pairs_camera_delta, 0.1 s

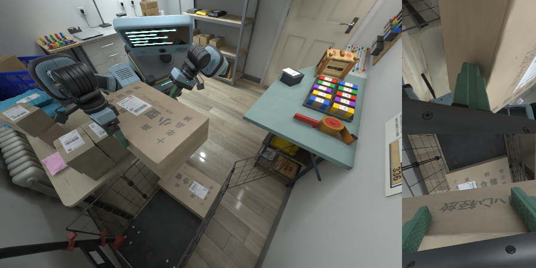R -299 14 504, 12 75 65, -78 -34 53, 104. L -136 -168 645, -62 64 45, -60 -1 -80, 0. Base. Camera 1490, -2 -64 -77

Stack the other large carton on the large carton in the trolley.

R: position x=+9 y=-11 z=+1 rotation rx=-0.6 ry=+0.3 rz=+0.1 grip=-1 | L: position x=-8 y=+1 z=-8 rotation rx=-2.3 ry=-1.6 rz=+1.2 | base forward=+6 left=+1 turn_left=+0.3
